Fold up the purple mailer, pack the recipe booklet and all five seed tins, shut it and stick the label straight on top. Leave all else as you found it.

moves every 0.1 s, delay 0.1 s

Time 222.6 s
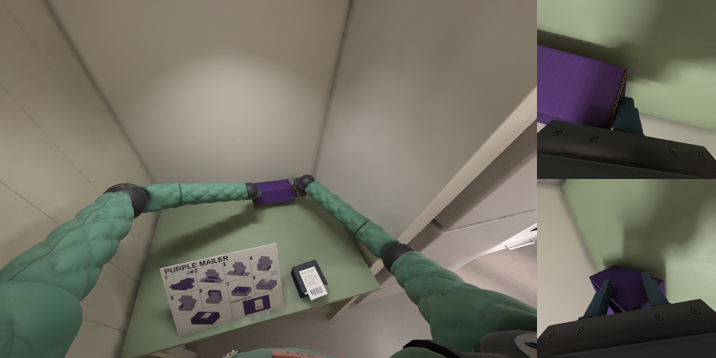C542 R541708453484586548516551415051e610649317 L475709441502586551401510487000e388603339 E495541

R492485511484499498500 L501484511484500497500e524489514
R493487510485499498500 L501486511485500496500e526494512
R493487510485499498500 L501487511486500496500
R493488510486499498500 L501489510487500497500
R493490509488499499500 L501490509489500497500
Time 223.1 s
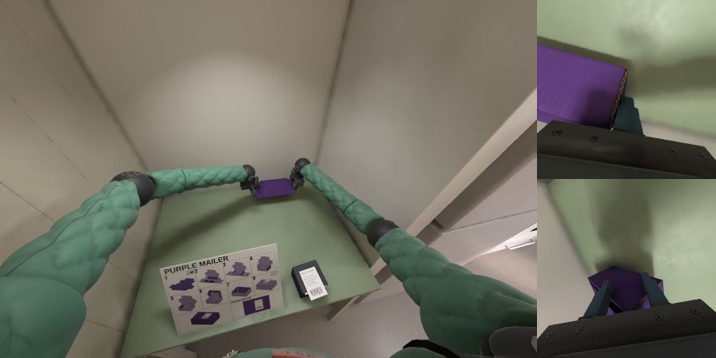C542 R540703460489597523518524405051e598638333 L473704447506597525402511483000e396599343 E495541

R493492507490499499500 L502492508491501497500
R493493504492499500500 L502493506493501498500
R494494501 L503495502496500499500
R495495499498499501500
hold
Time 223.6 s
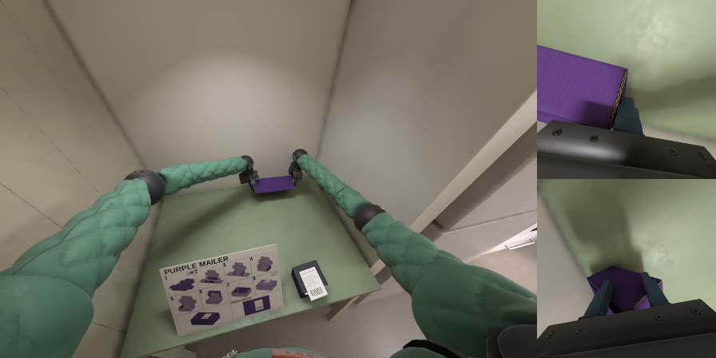C542 R539701463492599509518511402051e591632339 L473702451509599512402511482000e402599344 E495541

hold
hold
hold
hold
R495500495504500502500 L503499495505500500500
R496502490508500502500 L504501491509500501500
